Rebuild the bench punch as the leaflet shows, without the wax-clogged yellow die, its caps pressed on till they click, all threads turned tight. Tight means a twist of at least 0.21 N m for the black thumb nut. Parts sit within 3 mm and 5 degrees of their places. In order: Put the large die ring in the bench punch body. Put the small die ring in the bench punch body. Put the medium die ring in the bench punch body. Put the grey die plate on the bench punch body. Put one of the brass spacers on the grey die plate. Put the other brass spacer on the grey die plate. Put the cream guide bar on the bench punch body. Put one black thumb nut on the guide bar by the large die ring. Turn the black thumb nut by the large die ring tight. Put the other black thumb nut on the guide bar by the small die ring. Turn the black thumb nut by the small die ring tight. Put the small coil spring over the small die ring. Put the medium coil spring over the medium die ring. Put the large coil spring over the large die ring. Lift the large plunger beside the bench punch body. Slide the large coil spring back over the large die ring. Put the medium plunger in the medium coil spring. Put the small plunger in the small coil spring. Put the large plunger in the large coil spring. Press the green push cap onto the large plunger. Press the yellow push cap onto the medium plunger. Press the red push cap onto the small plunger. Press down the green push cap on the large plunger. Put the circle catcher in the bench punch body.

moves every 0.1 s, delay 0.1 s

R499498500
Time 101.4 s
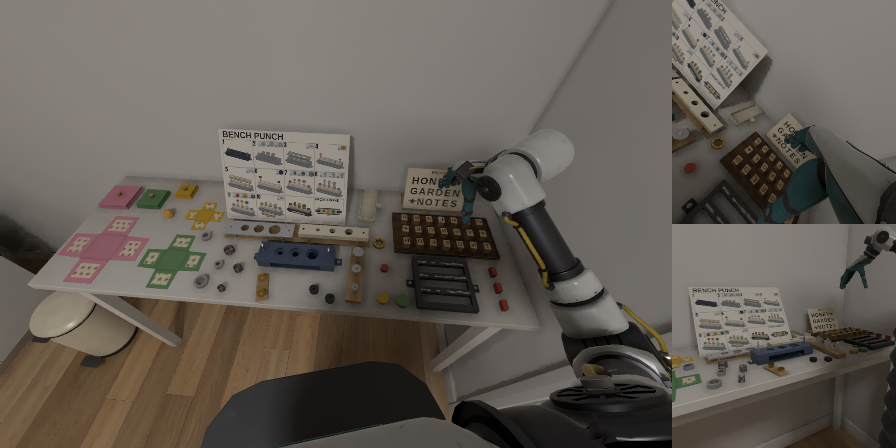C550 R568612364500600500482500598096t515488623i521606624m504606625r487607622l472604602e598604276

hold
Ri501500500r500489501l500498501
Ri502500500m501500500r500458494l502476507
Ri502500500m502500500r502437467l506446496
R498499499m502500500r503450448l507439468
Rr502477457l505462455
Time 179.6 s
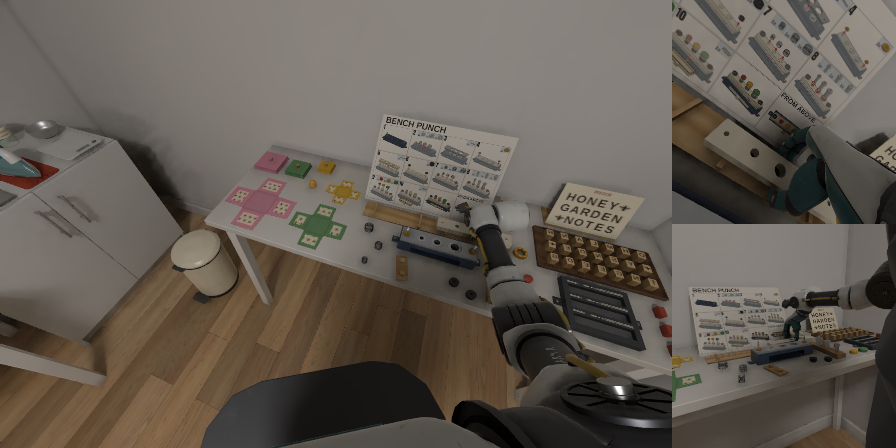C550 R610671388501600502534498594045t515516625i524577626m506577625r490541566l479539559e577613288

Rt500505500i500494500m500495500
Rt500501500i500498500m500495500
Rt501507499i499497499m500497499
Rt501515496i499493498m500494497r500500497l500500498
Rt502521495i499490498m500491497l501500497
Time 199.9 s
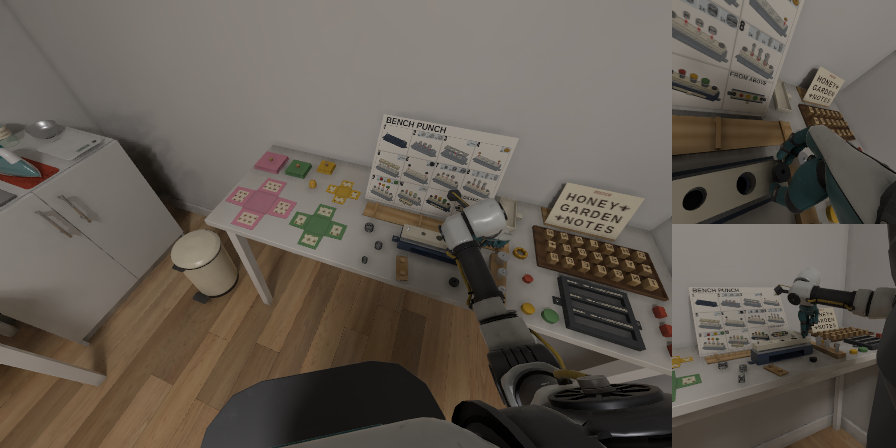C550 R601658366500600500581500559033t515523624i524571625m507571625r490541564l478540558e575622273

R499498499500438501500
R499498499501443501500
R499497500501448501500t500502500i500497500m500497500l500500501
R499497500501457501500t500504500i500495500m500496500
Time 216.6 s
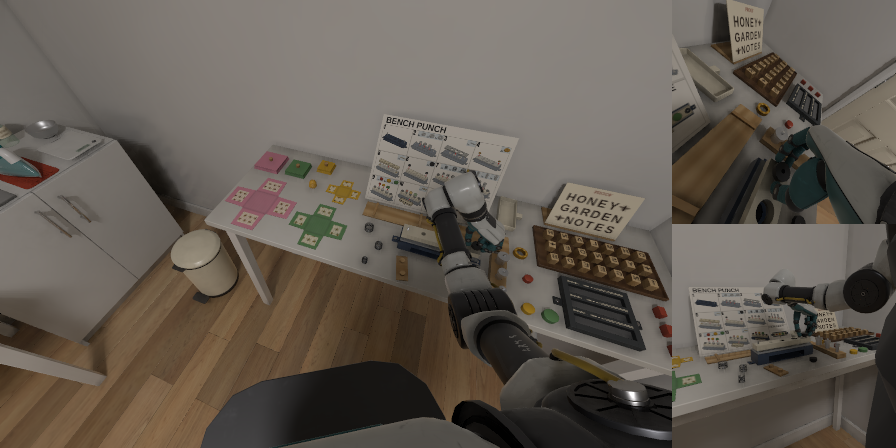C550 R601658365500600500596500470028t514524624i525566625m505567625r491540559l478539554e562615293

R499498497501438500500m501501500r500500502l500500502
R500497498501437500500r500500502
R500497499501438500500r500500502
R499498500500437500500r500500502l501500502
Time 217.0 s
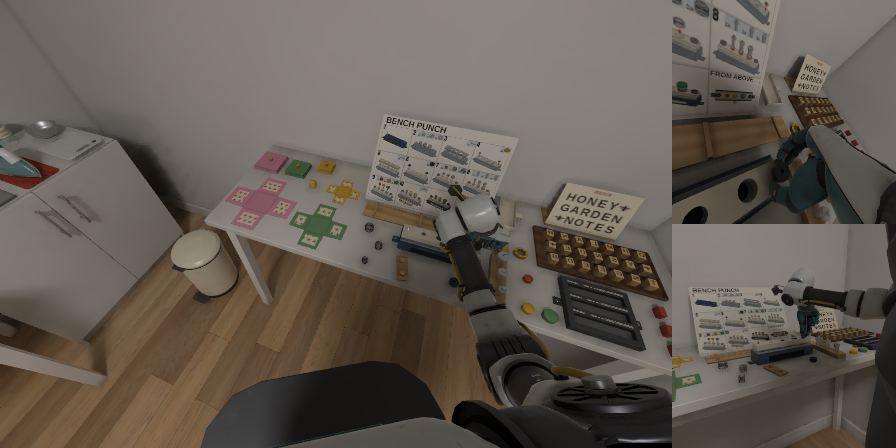C550 R601658365500600500590500543033t515523624i524570625m506571625r490540562l478539556e574622274

R498498500500437500500r500500502
R498498500500440501500r500500502
R499498499501446501500l500500502
R500497500501454501500t500504500i500496500m500495500r500501501
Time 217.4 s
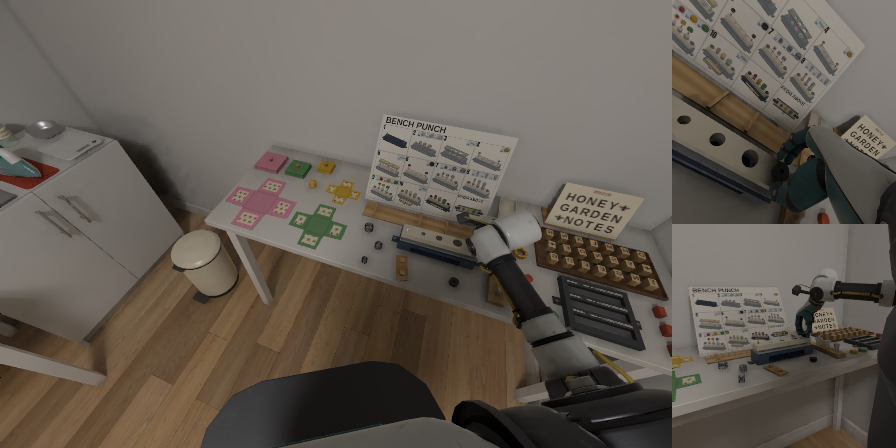C550 R600658365501600499531501595033t515523624i523570625m506571625r490540565l479539558e594613262

R500497500501463501500
R500497500500475501500t500504500i500496500m500495500
R500498500500487501500t500504500i500496500m500495500
R499498500500497501500t500499500i500496500m500495500
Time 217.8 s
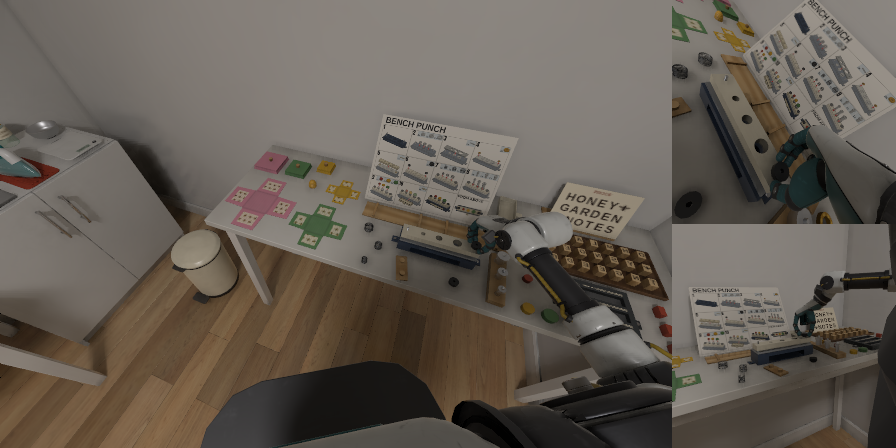C550 R600658365501600500481500598025t515526624i523566625m506566625r490540566l479539560e604603262

R499498500500506501500i500496500m500495500
R499499500500516500500t500505499i500499500m500498499
R500499499500529500500t501518495i499495498m500493496r500500498l500500498
R499499499500541500500t503529490i498489496m499488494r500500497
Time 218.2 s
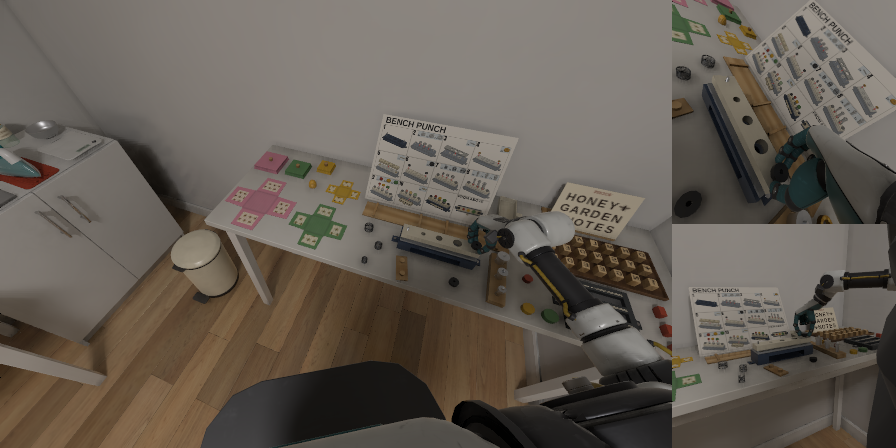C550 R600658365500600500485500599023t515525624i524563625m506563626r490540566l479539560e604603261

R499499499500552500500t504531488i498487495m499486493l501500497
R499498500500558499500i498486495r500500497
R499498501500562499500t503529489m500485493r500500497l501501498
R499498501500563499500m500486494l500500498
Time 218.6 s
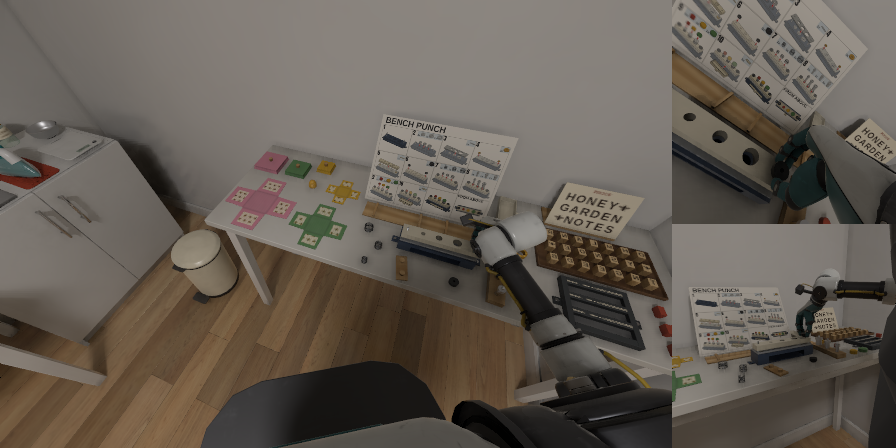C550 R601658365499600500544500590019t515529624i524563625m506562625r490540563l479539557e592615262

R499498501499564500500r500500497l500500498
R499498501499563500500
R499498501499564499500r500501497l500501498
R499498501499560499500
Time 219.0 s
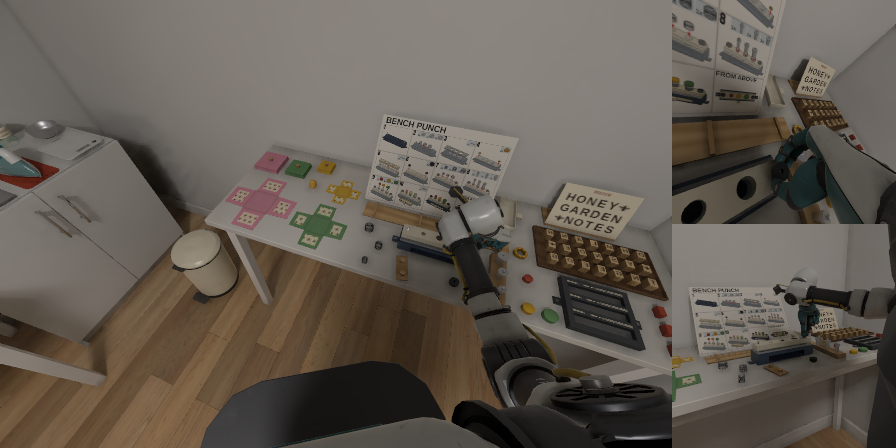C550 R601658365499600500596501530019t514528624i524562625m507562625r491540559l479540554e571622277

R499498500499550499500
R499498500499536500500t506530489r499501498l500501498
R499498500500520500500
hold
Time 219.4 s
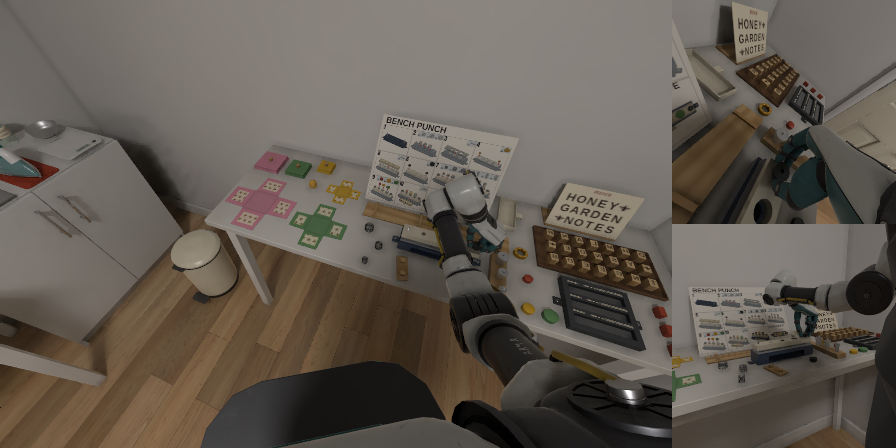C550 R601658365500600500593500464019t513529624i524562625m507563625r490541557l479541552e561615295

hold
hold
Rt504520494i498491497m499490496r500501500
R499498500500498500500t501505499i500498499m500497499r500501500
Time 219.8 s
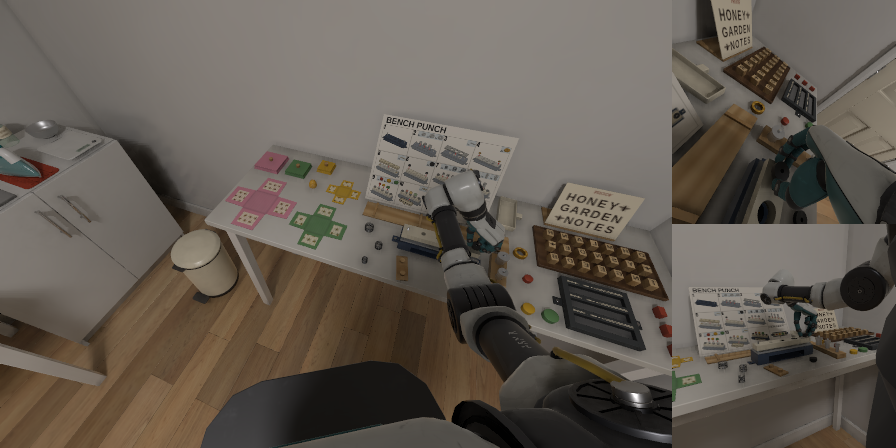C550 R601658365500600500590500457019t514529624i524562625m507563625r490542556l478541551e561613297

R499498500500493501500t500499500i500501500m500501500r500499500
R499498500500485501500t500497500i500503500m500504500r500499500
R500498500500468500500t500494500i500506500m500507500r500499501l500500501
R499499500500451500500t501495500i500507500m500507499r500500504l500500503
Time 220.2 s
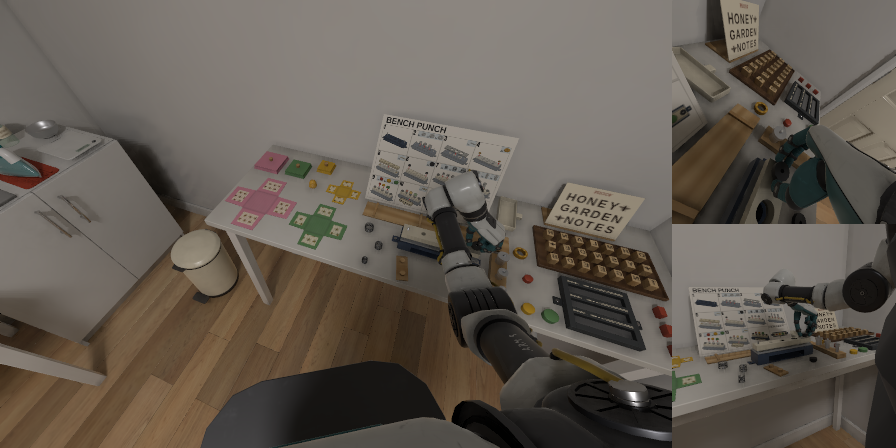C550 R601658365500600500594500465023t514527624i524565625m506565626r490541556l478541551e561615294

R499499498500441500500t501497500i500504500r500499503l500499503
R500498498500438500500t501500500m500501500r500499506l501498505
R500497498500438500500l500499503
R499498499501438500500l500500503
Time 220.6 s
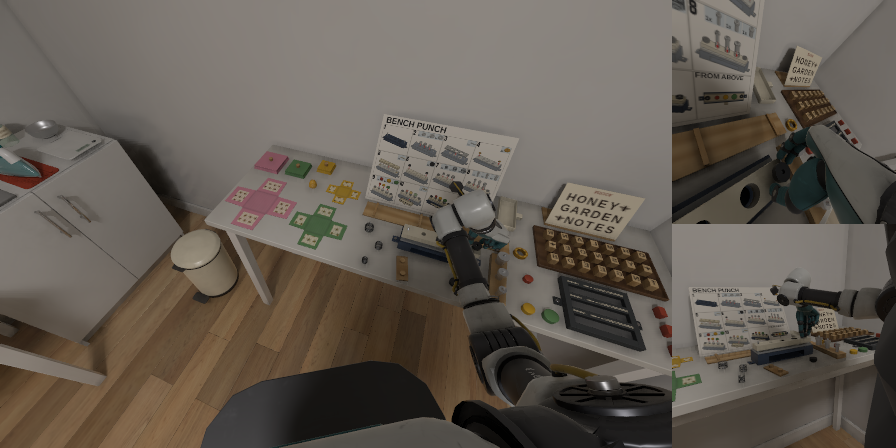C550 R601658365500600499595500532034t514522624i524571625m506572625r490540560l478540555e571622277

R498498499501437501500m500499500r500500502l500500502
R498498499500438501500r500500502
R499498500500442501500r500500502
R499498500501448501500t500503500i500498500m500497500r500500502l501499502
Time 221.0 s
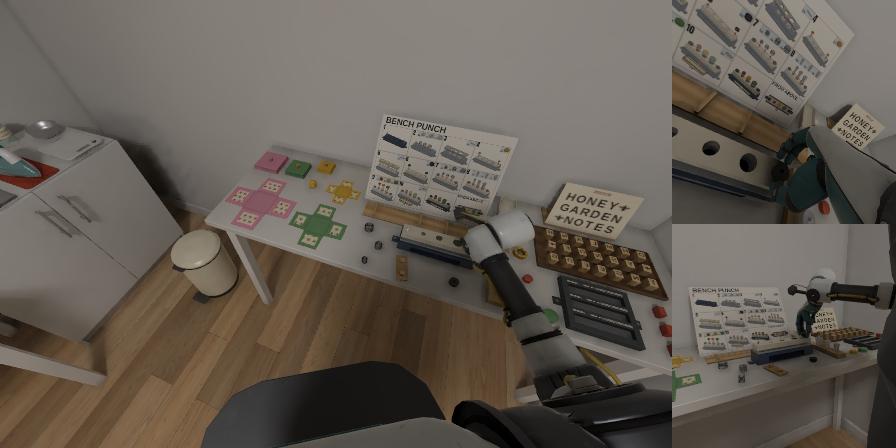C550 R601658365501600499542501591033t515523624i524570625m506571625r490540564l478540558e591615263

R500498500501457501500t500504500i500497500m500495500
R500497500501467501500t500504500i500497500m500495500
R500498500500480501500t500504500i500496500m500495500
R500498500500490501500m500495500
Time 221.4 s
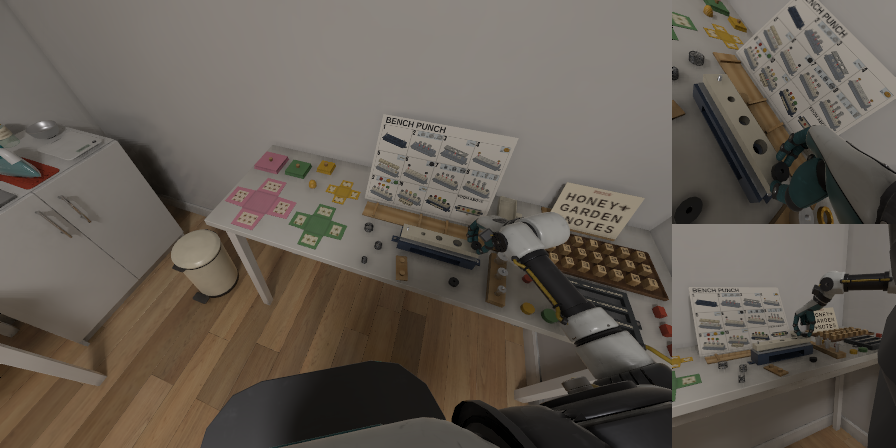C550 R600658365501600500485500599026t515526624i524568625m506566625r490540566l479539560e603604261

R500498500500501500500t500499500i500497500m500495500
R499498500500509500500i500497501m500500499
R499499500500521500500i500496501
R499499499500533500500i499495500m500501499
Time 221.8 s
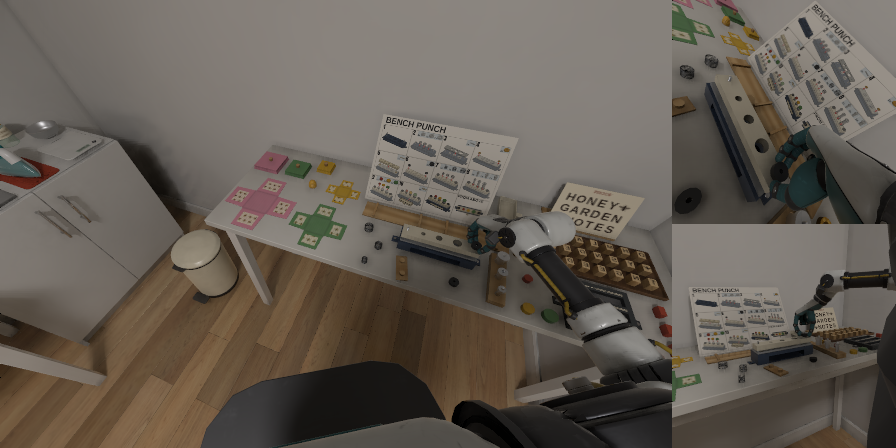C550 R601658365500600500481500598024t515525624i524564625m506563626r490540566l479539560e604603262

R499499499500546500500t500507499i499497499m500496500l500500499
R499499499500555500500t502520495i498492497m500491497r500500497l500500498
R499499500500560500500t503529490i497486494m499486494l501500497
R499499500500562499500t503530489i497484494m499485493r500500497
